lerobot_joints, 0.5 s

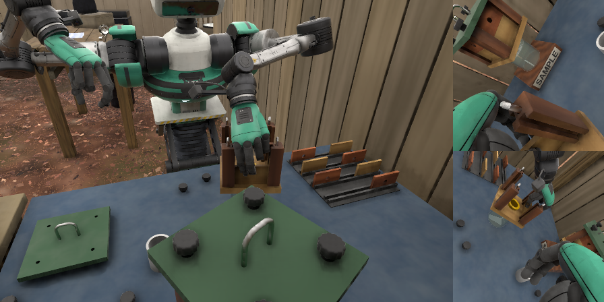R joints 132 89 -89 121 115 -79 -23, 405 -281 294, 13 -7 -99, 54 84 1, 44, tips 15 17 125, 23 76 126, 7 76 125, -10 40 66, -22 39 60. L joints 119 27 -104 97 66 -69 54, 588 31 166, 9 21 -97, -95 32 -2, 3, tips 15 -36 124, 24 -55 125, 7 -54 126, -10 -42 56, -22 -41 51. Torso joints 198. Base. Camera 1057 -170 513, -82 26 -51, 30 95 0
{"right_j1.pos": 131.9, "right_j2.pos": 89.4, "right_j3.pos": -88.8, "right_j4.pos": 121.4, "right_j5.pos": 115.1, "right_j6.pos": -79.5, "right_j7.pos": -22.5, "right_grip.pos": 46, "right_thumb_x.pos": 14.9, "right_thumb_y.pos": 17.0, "right_thumb_z.pos": 124.7, "right_index_x.pos": 23.5, "right_index_y.pos": 76.2, "right_index_z.pos": 125.7, "right_middle_x.pos": 6.6, "right_middle_y.pos": 76.3, "right_middle_z.pos": 125.3, "right_ring_x.pos": -9.7, "right_ring_y.pos": 40.3, "right_ring_z.pos": 66.2, "right_little_x.pos": -21.6, "right_little_y.pos": 39.3, "right_little_z.pos": 59.5, "left_j1.pos": 118.5, "left_j2.pos": 26.9, "left_j3.pos": -103.8, "left_j4.pos": 97.2, "left_j5.pos": 66.5, "left_j6.pos": -68.7, "left_j7.pos": 54.2, "left_grip.pos": 4, "left_thumb_x.pos": 15.4, "left_thumb_y.pos": -35.8, "left_thumb_z.pos": 124.3, "left_index_x.pos": 24.0, "left_index_y.pos": -54.7, "left_index_z.pos": 125.2, "left_middle_x.pos": 6.8, "left_middle_y.pos": -53.6, "left_middle_z.pos": 126.0, "left_ring_x.pos": -10.1, "left_ring_y.pos": -42.0, "left_ring_z.pos": 56.3, "left_little_x.pos": -21.9, "left_little_y.pos": -41.1, "left_little_z.pos": 51.2, "t1.pos": 198.2, "forward.pos": 0.0, "left.pos": 0.0, "turn_left.pos": 0.0}

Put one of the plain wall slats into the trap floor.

{"right_j1.pos": 131.9, "right_j2.pos": 89.4, "right_j3.pos": -88.8, "right_j4.pos": 121.4, "right_j5.pos": 115.1, "right_j6.pos": -79.5, "right_j7.pos": -22.5, "right_grip.pos": 46, "right_thumb_x.pos": 14.9, "right_thumb_y.pos": 17.0, "right_thumb_z.pos": 124.7, "right_index_x.pos": 23.5, "right_index_y.pos": 76.3, "right_index_z.pos": 125.7, "right_middle_x.pos": 6.6, "right_middle_y.pos": 76.3, "right_middle_z.pos": 125.3, "right_ring_x.pos": -9.8, "right_ring_y.pos": 40.3, "right_ring_z.pos": 65.9, "right_little_x.pos": -21.5, "right_little_y.pos": 39.0, "right_little_z.pos": 59.1, "left_j1.pos": 118.5, "left_j2.pos": 26.9, "left_j3.pos": -103.6, "left_j4.pos": 96.9, "left_j5.pos": 67.1, "left_j6.pos": -68.6, "left_j7.pos": 53.2, "left_grip.pos": 6, "left_thumb_x.pos": 15.3, "left_thumb_y.pos": -34.2, "left_thumb_z.pos": 124.4, "left_index_x.pos": 24.0, "left_index_y.pos": -56.4, "left_index_z.pos": 125.3, "left_middle_x.pos": 6.6, "left_middle_y.pos": -55.3, "left_middle_z.pos": 126.1, "left_ring_x.pos": -10.2, "left_ring_y.pos": -42.2, "left_ring_z.pos": 56.2, "left_little_x.pos": -21.3, "left_little_y.pos": -40.7, "left_little_z.pos": 51.5, "t1.pos": 198.1, "forward.pos": -0.1, "left.pos": 0.0, "turn_left.pos": 0.0}
